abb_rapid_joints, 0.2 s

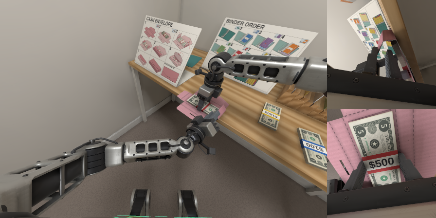R joints 88 36 -102 84 -90 77 2, 505 -188 797, 0 0 -100, 71 -70 0, 65. L joints 37 3 -86 87 -56 -38 -36, 428 -210 817, 72 -70 0, 45 46 -77, 17. Torso joints 329. Base. Camera 118 2 1199, 66 1 -75, 2 -100 0
T_ROB_R: MoveAbsJ [88.1,36.2,-101.8,83.7,-90.2,76.8,2.2], vmax, fine, tool0;
T_ROB_R: g_MoveTo 65.2;
T_ROB_L: MoveAbsJ [37.2,3.0,-85.7,86.6,-55.5,-38.4,-36.3], vmax, fine, tool0;
T_ROB_L: g_MoveTo 17.3;
Set_torso [329.0];
Set_base [0.0,0.0,0.0];

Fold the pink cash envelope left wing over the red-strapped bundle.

T_ROB_R: MoveAbsJ [87.7,36.3,-102.0,83.8,-90.4,76.4,2.2], vmax, fine, tool0;
T_ROB_R: g_MoveTo 56.3;
T_ROB_L: MoveAbsJ [36.1,5.4,-86.2,90.8,-55.2,-39.9,-37.8], vmax, fine, tool0;
Set_base [0.3,0.0,0.0];
